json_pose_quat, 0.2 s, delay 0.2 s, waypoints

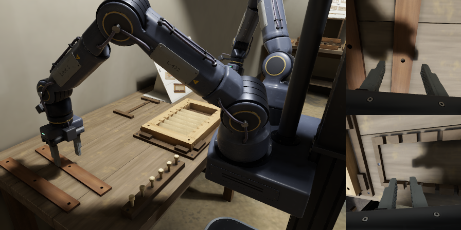R 308 -388 899, 0 33 -94, 0 -94 -33, 21. L 519 402 866, 0 0 -100, -6 -100 0, 60. Base. Camera -97 773 1338, 48 -76 -44, -84 -55 2
{"right": {"position": [0.308, -0.388, 0.899], "rotation": [0.166, -0.986, 0.001, 0.001], "gripper": 0.021}, "left": {"position": [0.519, 0.402, 0.866], "rotation": [0.000, -1.000, 0.031, -0.001], "gripper": 0.060}, "base": [0.000, 0.000, 0.000]}

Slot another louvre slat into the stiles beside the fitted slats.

{"right": {"position": [0.305, -0.444, 0.898], "rotation": [0.105, -0.994, 0.001, -0.002]}, "base": [0.000, 0.001, 0.000]}
